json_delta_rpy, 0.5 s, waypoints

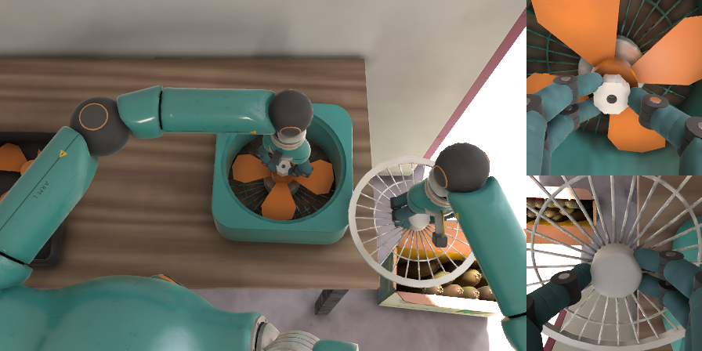R 340 -443 170, 0 -1 -100, -10 99 -1, 31, tips 0 -25 145, 12 23 146, -12 25 146. L 440 -197 87, 0 0 -100, -41 -91 0, 18, tips 0 18 145, 12 -17 146, -12 -18 146. Base. Camera 22 -200 1156, 35 4 -94, 12 -99 0

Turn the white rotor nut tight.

{"right": {"position": {"x": -0.1, "y": -0.1, "z": 0.3}, "grip": 0.13, "thumb": {"thumb_x": 0.0, "thumb_y": 31.9, "thumb_z": -14.0}, "index": {"index_x": 0.0, "index_y": -25.9, "index_z": -10.9}, "middle": {"middle_x": 0.0, "middle_y": -28.5, "middle_z": -12.7}}, "left": {"position": {"x": -1.1, "y": 1.6, "z": -0.1}, "rotation": {"roll": -0.4, "pitch": 0.3, "yaw": -56.7}, "grip": 0.13, "thumb": {"thumb_x": 0.0, "thumb_y": 1.0, "thumb_z": 0.0}, "index": {"index_x": 0.0, "index_y": -0.9, "index_z": 0.0}, "middle": {"middle_x": 0.0, "middle_y": -0.8, "middle_z": 0.2}}, "base": {"forward": -0.1, "left": 0.0, "turn_left": 0.0}}
